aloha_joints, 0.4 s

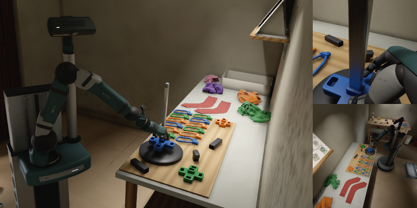R joints -69 13 118 -1 49, 232 549 965, -30 49 -82, 85 53 1, 29, tips 15 16 125, 16 77 126, 6 44 74. Torso joints 528. Base. Camera 1304 -290 1727, -74 55 -39, 57 82 7
[-1.206, 0.228, 2.064, -0.012, 0.855, 0.31, 0.015, 0.016, 0.125, 0.016, 0.077, 0.126, 0.006, 0.044, 0.074, 0.528, 0.000, 0.000, 0.000]

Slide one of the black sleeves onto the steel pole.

[-1.185, 0.172, 2.073, 0.035, 0.852, 0.32, 0.015, 0.015, 0.124, 0.015, 0.079, 0.125, 0.006, 0.044, 0.075, 0.528, 0.000, 0.000, 0.000]
